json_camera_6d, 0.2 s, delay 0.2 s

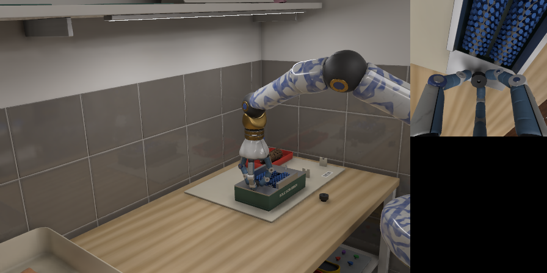R 154 146 1262, 3 96 29, 63 21 -75, 29, tips 0 -23 146, 20 11 145, -15 15 145. Base. Camera 586, -4 -96 -28
{"arm": {"position": [0.154, 0.146, 1.262], "rotation": [0.774, -0.212, 0.597, 0.632, 0.206, -0.747], "gripper": 0.029, "thumb": [0.000, -0.023, 0.146], "index": [0.020, 0.011, 0.145], "middle": [-0.015, 0.015, 0.145]}, "base": [0.000, 0.000, 0.000]}

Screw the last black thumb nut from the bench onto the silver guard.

{"arm": {"position": [0.188, 0.114, 1.257], "rotation": [0.619, -0.249, 0.745, 0.785, 0.156, -0.600], "gripper": 0.043, "thumb": [0.000, -0.029, 0.147], "index": [0.025, 0.015, 0.146], "middle": [-0.025, 0.015, 0.146]}, "base": [0.000, 0.000, 0.000]}
